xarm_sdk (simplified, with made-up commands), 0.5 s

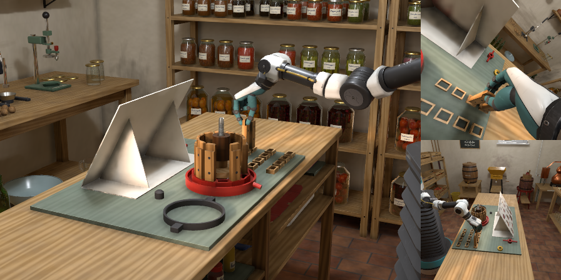R 559 -629 135, 0 0 -100, 94 -34 0, 5, tips 15 36 124, 24 56 126, 7 56 126, -10 41 62, -21 40 56. Base. Camera 473 1258 639, 10 -95 -29, -99 -11 0
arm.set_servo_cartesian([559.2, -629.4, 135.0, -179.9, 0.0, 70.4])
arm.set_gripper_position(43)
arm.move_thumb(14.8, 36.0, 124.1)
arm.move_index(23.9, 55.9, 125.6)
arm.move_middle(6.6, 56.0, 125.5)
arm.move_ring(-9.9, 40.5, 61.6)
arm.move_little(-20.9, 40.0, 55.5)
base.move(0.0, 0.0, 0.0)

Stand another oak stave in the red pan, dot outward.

arm.set_servo_cartesian([554.1, -611.4, 170.4, -179.9, 0.0, 67.3])
arm.set_gripper_position(0)
arm.move_thumb(15.8, 45.0, 121.6)
arm.move_index(22.8, 50.4, 123.8)
arm.move_middle(6.2, 51.3, 123.6)
arm.move_ring(-9.8, 41.4, 57.3)
arm.move_little(-21.0, 40.3, 53.2)
base.move(0.0, -0.1, 0.0)
